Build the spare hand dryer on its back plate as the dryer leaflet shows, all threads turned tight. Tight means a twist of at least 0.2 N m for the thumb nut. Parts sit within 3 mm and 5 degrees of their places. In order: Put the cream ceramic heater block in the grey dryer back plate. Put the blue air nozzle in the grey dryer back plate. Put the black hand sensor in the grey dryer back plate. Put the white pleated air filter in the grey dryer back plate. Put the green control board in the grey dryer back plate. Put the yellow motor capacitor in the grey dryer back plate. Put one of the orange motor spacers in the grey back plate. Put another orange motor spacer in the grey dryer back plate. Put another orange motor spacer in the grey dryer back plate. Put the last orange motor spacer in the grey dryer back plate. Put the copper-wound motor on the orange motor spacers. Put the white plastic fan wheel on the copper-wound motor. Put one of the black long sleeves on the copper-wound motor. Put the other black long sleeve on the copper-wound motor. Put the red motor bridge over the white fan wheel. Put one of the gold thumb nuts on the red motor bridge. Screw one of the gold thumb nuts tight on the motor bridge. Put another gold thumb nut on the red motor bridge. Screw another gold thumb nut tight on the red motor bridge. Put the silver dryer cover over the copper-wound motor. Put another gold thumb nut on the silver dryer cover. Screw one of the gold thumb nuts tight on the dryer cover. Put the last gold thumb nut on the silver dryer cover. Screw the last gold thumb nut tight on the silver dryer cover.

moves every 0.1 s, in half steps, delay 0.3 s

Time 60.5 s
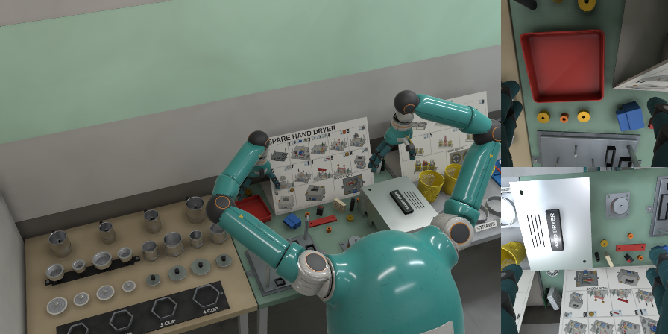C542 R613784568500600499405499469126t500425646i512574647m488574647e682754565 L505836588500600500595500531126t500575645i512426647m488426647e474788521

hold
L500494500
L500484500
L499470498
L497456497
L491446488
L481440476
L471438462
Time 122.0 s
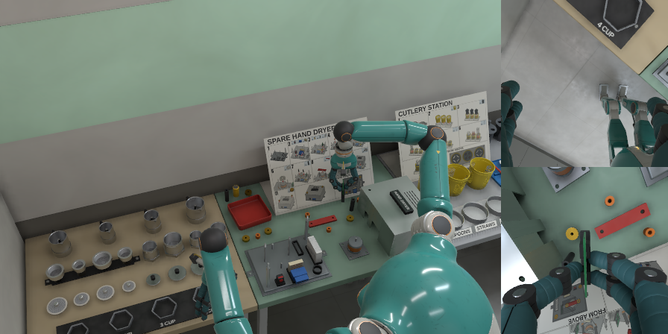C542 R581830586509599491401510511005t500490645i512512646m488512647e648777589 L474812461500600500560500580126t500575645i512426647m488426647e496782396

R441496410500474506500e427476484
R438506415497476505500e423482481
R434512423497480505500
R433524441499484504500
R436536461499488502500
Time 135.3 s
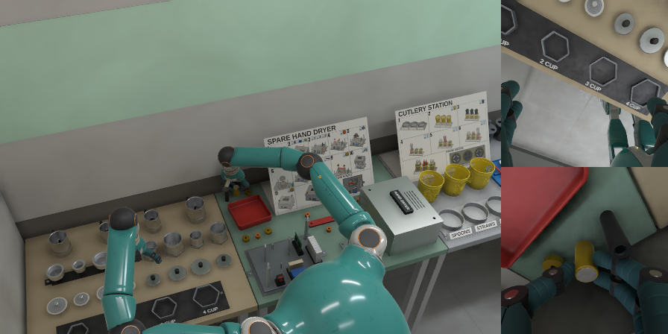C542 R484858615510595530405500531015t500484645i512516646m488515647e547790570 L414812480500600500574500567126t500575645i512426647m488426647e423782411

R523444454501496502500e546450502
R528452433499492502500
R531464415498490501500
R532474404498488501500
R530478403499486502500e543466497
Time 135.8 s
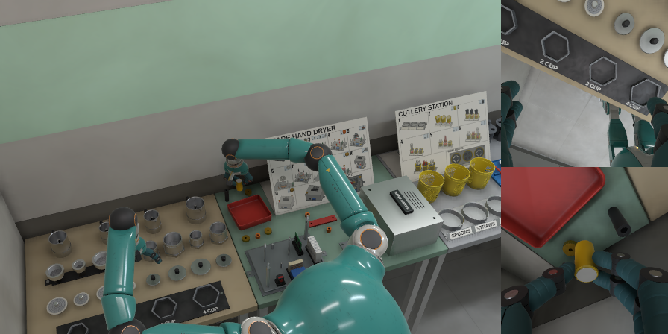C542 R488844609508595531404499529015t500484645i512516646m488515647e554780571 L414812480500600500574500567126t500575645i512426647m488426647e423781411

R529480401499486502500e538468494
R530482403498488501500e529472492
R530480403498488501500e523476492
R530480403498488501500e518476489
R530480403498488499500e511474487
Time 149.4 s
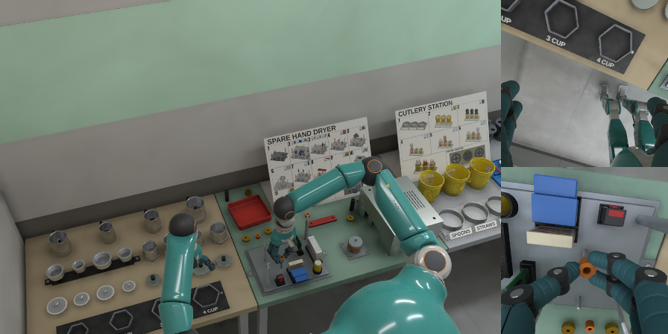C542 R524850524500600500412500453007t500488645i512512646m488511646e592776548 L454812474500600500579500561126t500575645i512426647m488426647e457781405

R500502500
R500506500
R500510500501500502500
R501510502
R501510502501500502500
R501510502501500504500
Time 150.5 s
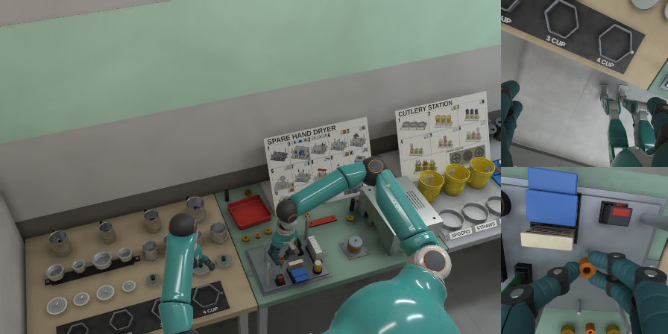C542 R524854524497600501412498453007t500488645i512512646m488511646e593777549 L454812474500600500579500561126t500575645i512426647m488426647e457781404

R498510501
R498506501
hold
hold
R502514499499500502500
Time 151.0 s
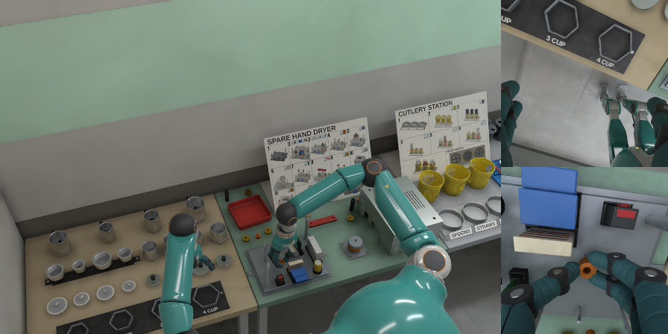C542 R524857524497600501412498453007t500488645i512512646m488511646e593779549 L454812474500600500579500561126t500575645i512426647m488426647e457781404

R502526499
R501526502e498504501
R500518500e498500499
hold
R500502500
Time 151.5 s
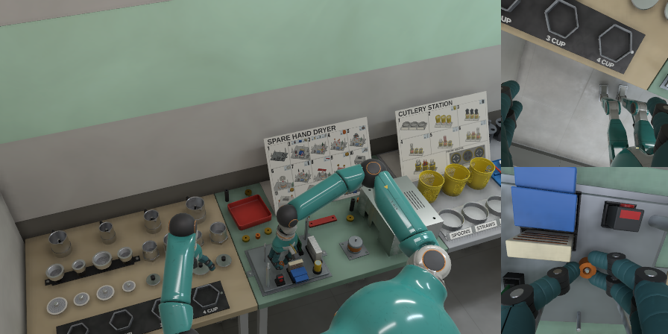C542 R524860524496600500412497453006t500488645i512512646m488511646e593781550 L454812474500600500579500561126t500575645i512426647m488426647e457781404

hold
hold
Rt500506497i500495498m500495498
Rt500502499i500498499m500498499
Rt500499500i500501500m500501500
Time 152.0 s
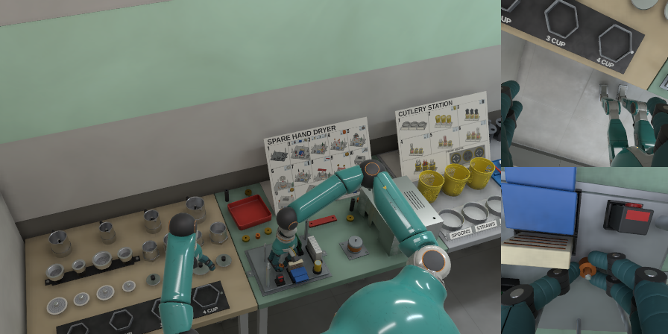C542 R524863524496600500412497453006t500488645i512512646m488511646e592781550 L454812474500600500579500561126t500575645i512426647m488426647e457782405

Rt500498500i500502500m500502500
Rt500497500i500503500m500503500
Rt500496500i500504500m500504500
Rt500494500i500507500m500507500
Rt500495500
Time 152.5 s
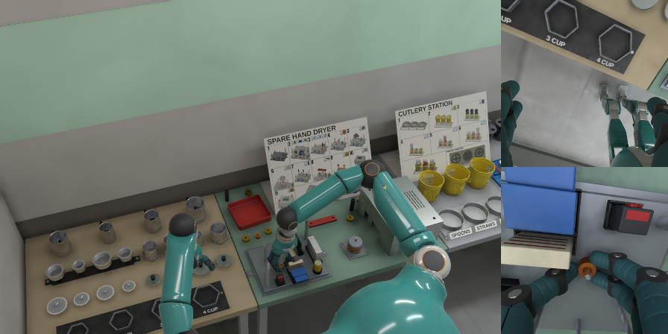C542 R524863524496600500412497453011t500486645i512513646m488513647e592781550 L454812474500600500579500561126t500575645i512426647m488426647e457782405

hold
Rt500498500
hold
R500498500
R500494500
R500474500
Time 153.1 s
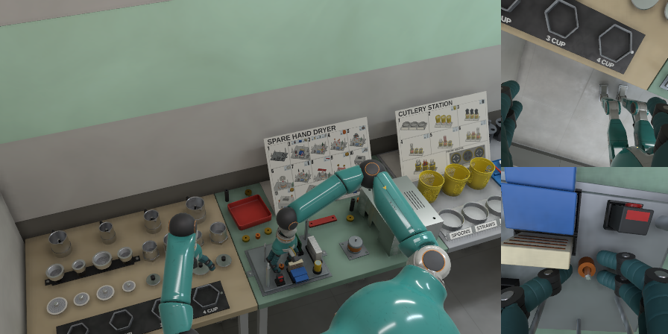C542 R524863524496600500412497453025t500479645i512521646m488520647e592781550 L454812474500600500579500561126t500575645i512426647m488426647e457782405

R502448501
R506424509
R511412520499500498500
R516414537e534464497
R525426553
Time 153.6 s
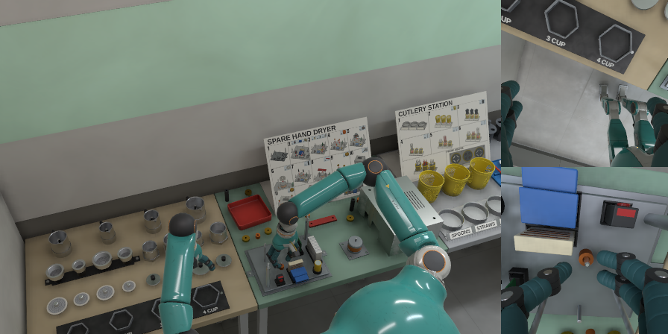C542 R524854525496600500412496453025t500478645i512521646m488520647e594778549 L453812474500600500579500561126t500575645i512426647m488426647e457782405

R531444568
R536464579499500498500
R538480587
R538494589501500498500e540506512
R540504589e538508511
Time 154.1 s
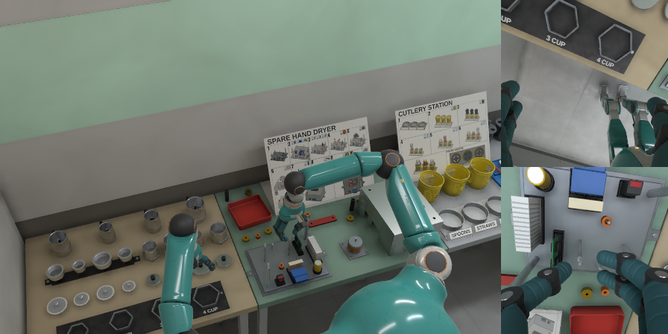C542 R530835539496600500412497453025t500478645i512521646m488521647e605771550 L454812474500600500579500561126t500575645i512426647m488426647e457781405

R540510589e532514512
R539518591499500498500
R538524587
R537538583
R532550574
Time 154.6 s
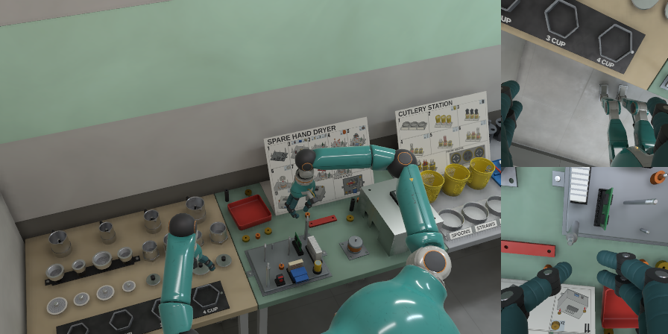C542 R542835563498600500412498453025t500478645i512521646m488521647e616774554 L454812474500600500579500561126t500575645i512426647m488426647e457782405

R525566564501500498500e507530511
R519578547e499532511
R509574527e500528508
R503560512
R499532502
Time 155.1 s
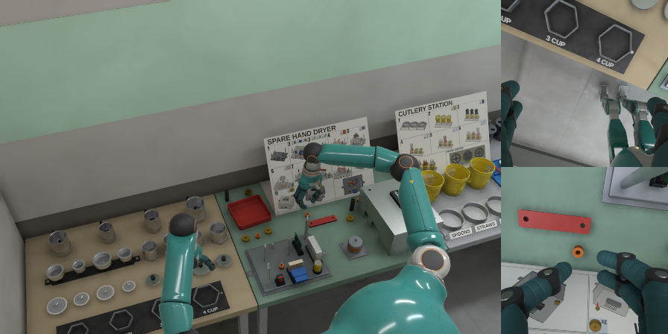C542 R551848584500600499412499453025t500478645i512521646m488521647e621782558 L454812474500600500579500561126t500575645i512426647m488426647e457781405

hold
R500498500
hold
hold
R500500500
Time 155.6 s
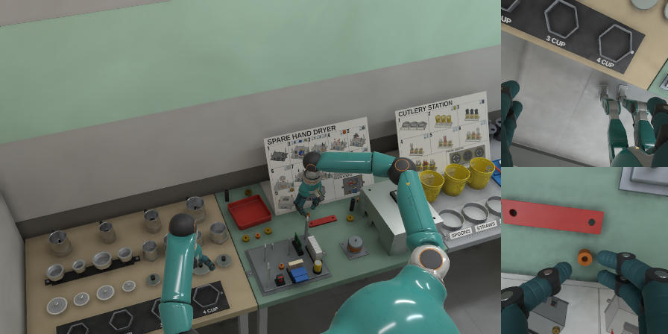C542 R552859586500600500412500453025t500478645i512521646m488521647e620788559 L454812474500600500579500561126t500575645i512426647m488426647e457781405

R500510500t500501500i500499500m500499500
R502526501500502500500t500504499i500497499m500496499
R502534501t500501500i500499500m500499500
R502528501t500504499i500497499m500497499
R500518500t500500501i500500501m500499500
Rt500504499i500498499m500497499
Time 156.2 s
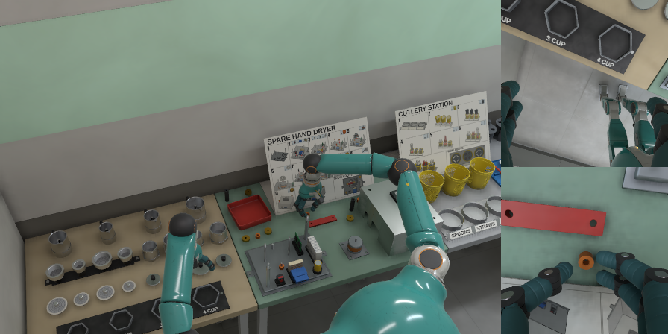C542 R552863586500600500411500454021t500480645i512519646m488519646e620789560 L454812474500600500579500561126t500575645i512426647m488426647e457781405

Rt500499501i500500501m500501501
hold
hold
Rt500505500i500495500m500495500
hold
Rt500505500i500495500m500494500
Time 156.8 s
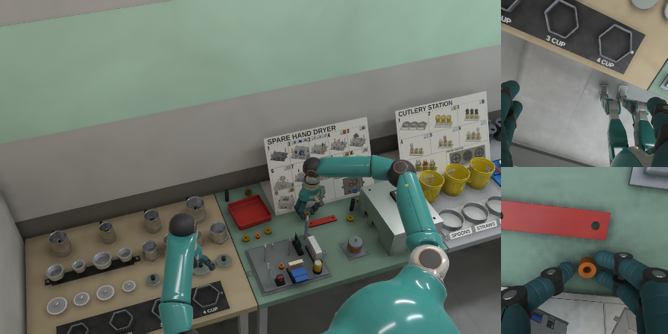C542 R552866586500600500411500454020t500481645i512518647m488518647e620791560 L454812474500600500579500561126t500575645i512426647m488426647e457781405

Rt500505500i500495500m500495500
Rt500501500i500495500m500495500
Rt500502499i500498499m500498499
Rt500505497i500496498m500497498
Rt500510496i500495497m500495497
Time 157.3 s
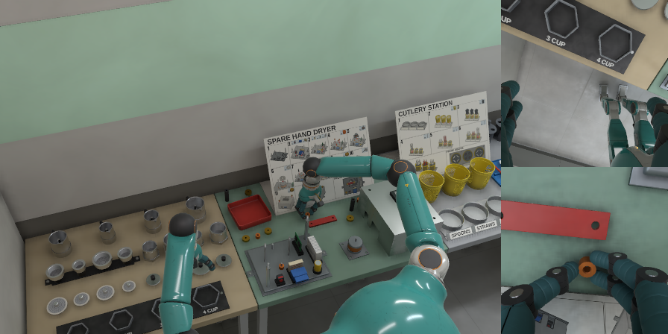C542 R552866586500600500411500454009t500486646i512513647m488512647e620791560 L454812474500600500579500561126t500575645i512426647m488426647e457781405

Rt500510496i500494497m500494497
Ri500493497
Rt500508497m500495498
hold
hold
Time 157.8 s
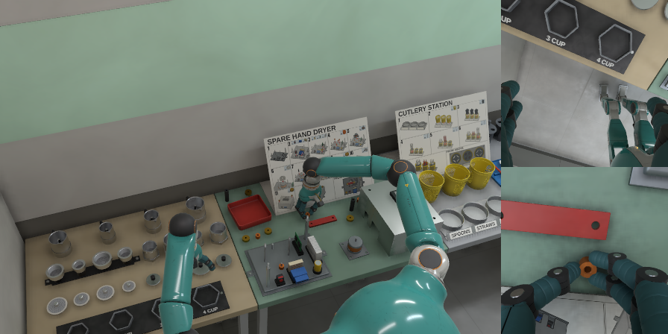C542 R552866586500600500411500454006t500488645i512513646m488511646e620791560 L454812474500600500579500561126t500575645i512426647m488426647e457781405

R491478488
R478458473
R460454453e473472491
R445460434e458472489
R437466426e451476486
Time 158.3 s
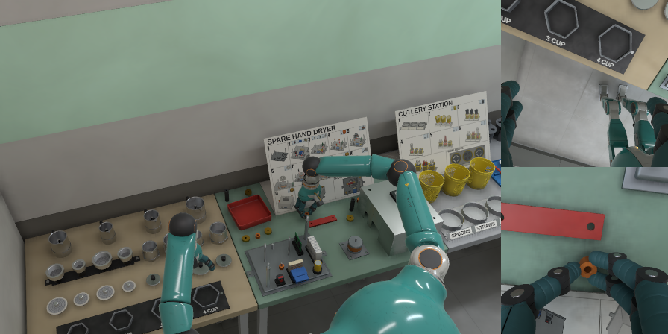C542 R551863585500600500411500454006t500488645i512513646m488511646e620790560 L454812474500600500579500561126t500575645i512426647m488426647e457781405

R436472424499500498500
R437476426
R436478424
R436482422e442486476
R436486424e439486473
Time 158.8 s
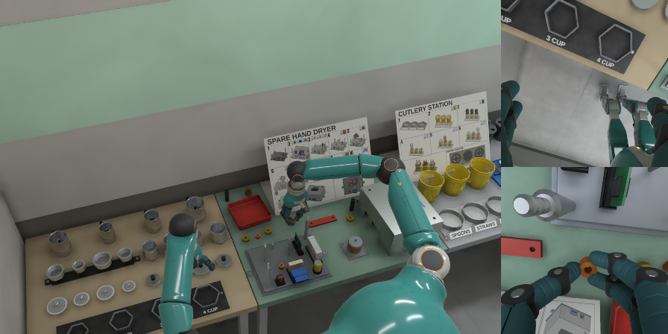C542 R535853566501600500411500454006t500489645i512513646m488510646e609783557 L454812474500600500579500561126t500575645i512426647m488426647e457782405

R447498440e448496477
R461508455e460500482
R481512476e481506493
hold
hold
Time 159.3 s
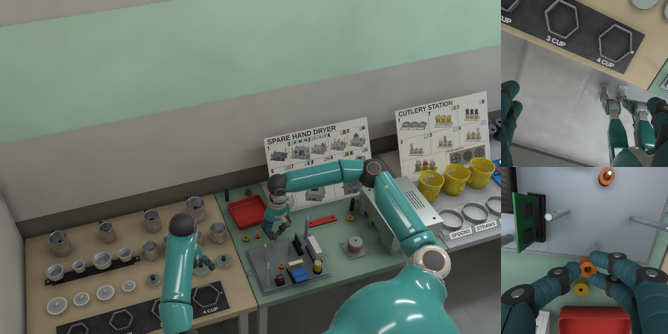C542 R519850547501600500411501454006t500488645i512513646m488511646e593780550 L453812474500600500579500561126t500575645i512426647m488426647e457781405

R501498502
hold
R500504500501498502500
R501510502499498502500
R501512502499500502500
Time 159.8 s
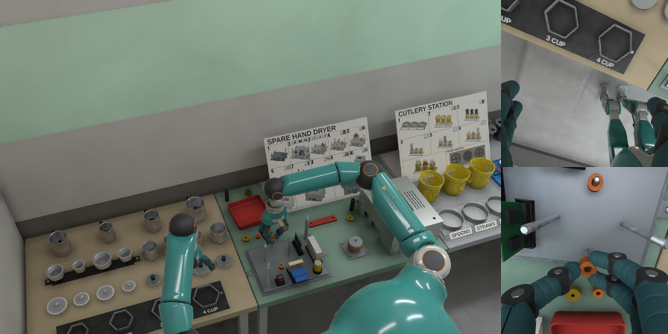C542 R517851545500600500411500454006t500488645i512513646m488511646e591781549 L454812474500600500579500561126t500575645i512426647m488426647e457781405

R501512502
R501510502499500502500
R501512502
R500512500
R500512500
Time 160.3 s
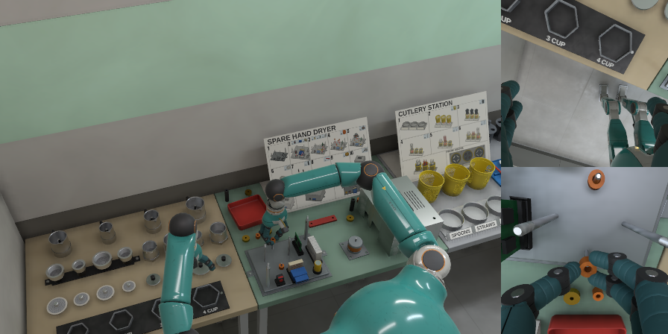C542 R517853546499600499412498453006t500488645i512513646m488511646e591782550 L454812474500600500579500561126t500575645i512426647m488426647e457781405

R500510500
R500512500
R500512500
hold
R500502500i500492497m500496499
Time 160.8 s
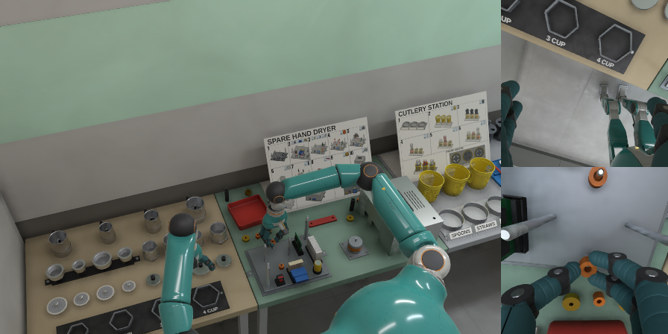C542 R517856546498600499412497453006t500488645i512513646m488511646e592784551 L454812474500600500579500561126t500575645i512426647m488426647e457781405

hold
hold
R500514500501500502500
R500528500
R500528500
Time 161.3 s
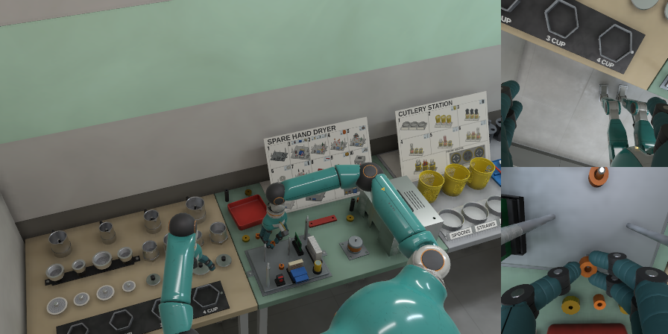C542 R517858546498600499412497453006t500488645i512513646m488511646e592785551 L454812474500600500579500561126t500575645i512426647m488426647e457781405

R500518500
hold
R500502500
hold
hold
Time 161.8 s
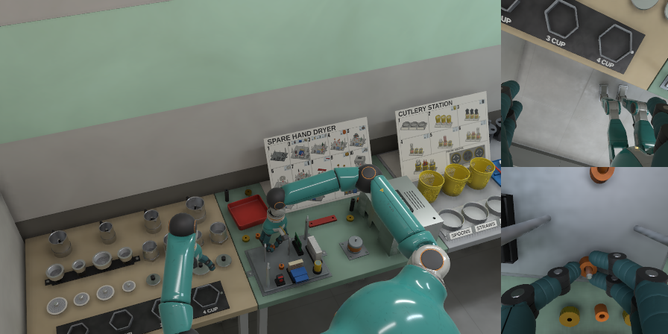C542 R517863546497600499412497453006t500488645i512513646m488511646e591788552 L454812474500600500579500561126t500575645i512426647m488426647e457781405

Rt500504498i500496498m500498499
Rt500501500i500499500m500500501
Rt500498500i500502500m500502500
Rt500497500i500503500m500503500
Rt500496500i500504500m500504500
Rt500492500i500507500m500508500
Rt500491501
Rt500491501i500503500
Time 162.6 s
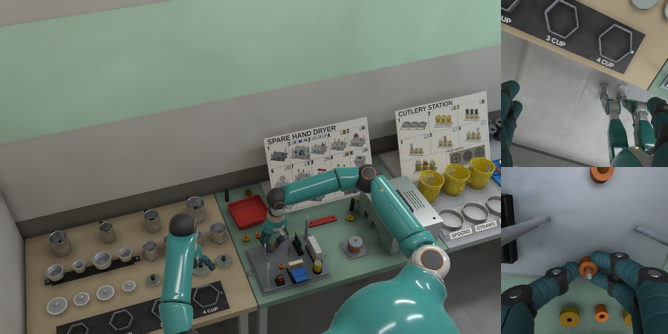C542 R517863546497600499412497453011t500486645i512515646m488513646e592788552 L454812474500600500579500561126t500575645i512426647m488426647e457781405

Rt500493501
Rt500494501
hold
hold
R501490502500498500500t500498501
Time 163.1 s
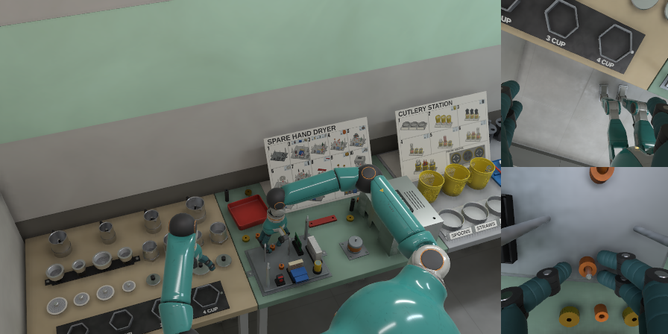C542 R517863546497600499412497453027t500477645i512521646m488521646e591788552 L454812474500600500579500561126t500575645i512426647m488426647e457781405

R497470505500492500500e499484496
R484456519500474500500t500502500e485484490
R465458540499452498500t500504499e467498484
R451474557501440498500
R444492563501436498500t500502500
R456512551501442498500
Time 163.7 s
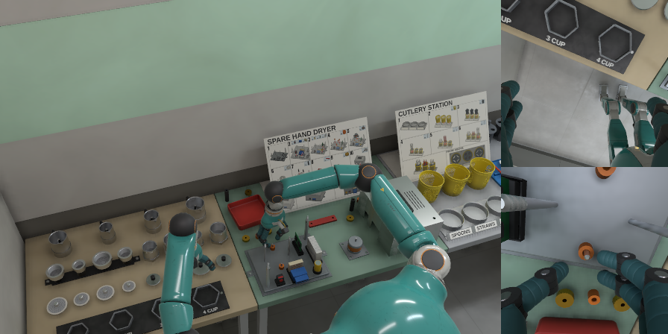C542 R515856549498600499419497441028t500475646i512521646m488521646e591785551 L454812474500600500579500561126t500575645i512426647m488426647e457781405

R475532530502452499500
R489534513504468501500
R497518505502486501500
hold
hold
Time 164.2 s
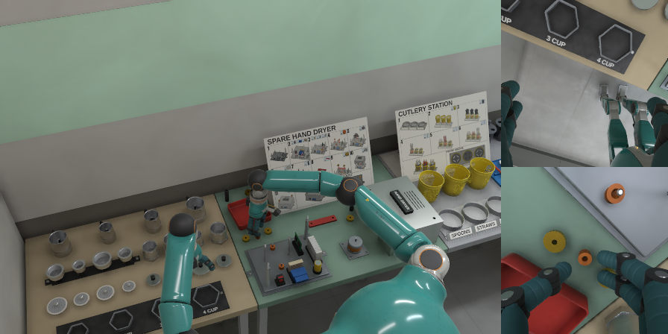C542 R504858562501600499459499409025t500478646i512521646m488521646e576794544 L453812474500600500579500561126t500575645i512426647m488426647e457782405

hold
R498516501502500499500t500503499i500499500m500499500
R499530502t500506498i500496499m500496499
R498532501t500502500i500499500m500499500
R500522500t500504499i500497499m500497499
R500512500t500500501i500499500m500499500
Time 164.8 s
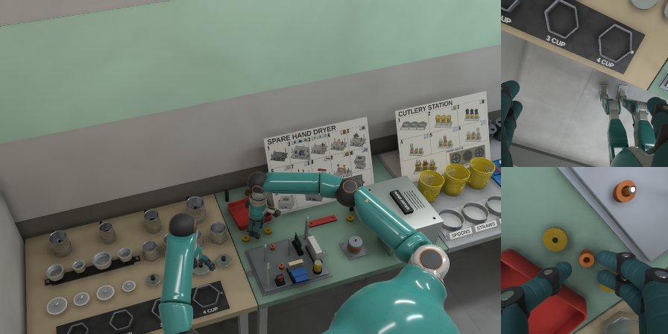C542 R504861562500600500462500407025t500479646i512521646m488521646e576796544 L454812474500600500579500561126t500575645i512426647m488426647e457782405

Rt500498501i500500501m500500501
R500500500i500501501m500501501
hold
Rt500504500i500496500m500496500
Rt500505500i500495500m500495500
